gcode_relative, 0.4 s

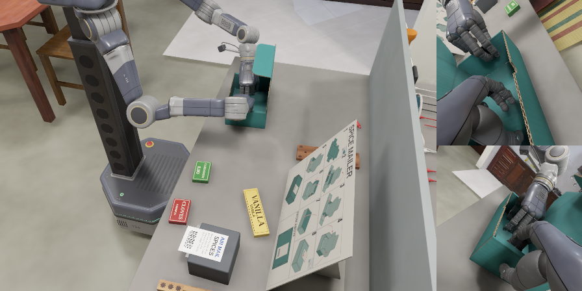R 497 -126 46, 2 25 -97, -8 96 25, 11, tips 16 36 123, 24 62 125, 6 62 124, -11 43 56, -22 42 51. L 483 28 18, 2 0 -100, -24 97 0, 40, tips 14 -17 125, 24 -75 126, 6 -70 125, -10 -41 66, -22 -39 60. Base. Camera 698 -1132 942, -19 67 -72, 97 26 -1

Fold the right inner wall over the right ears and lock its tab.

T1 G91 G1 X-0.1 Y-0.6 Z3.0 A0.3 B-0.1 C0.0 S0.0
T1 M100 (thumb) 1.5 14.7 -6.8
T1 M100 (index) -1.4 -8.0 -3.3
T1 M100 (middle) -0.8 -8.0 -3.2
T1 M100 (ring) 0.3 -0.7 2.3
T1 M100 (little) 0.3 -1.0 2.0
T2 G91 G1 X0.0 Y0.0 Z0.0 A0.0 B0.0 C0.0 S25.4
T2 M100 (thumb) 0.3 -5.5 -0.8
T2 M100 (index) -0.7 4.4 -1.0
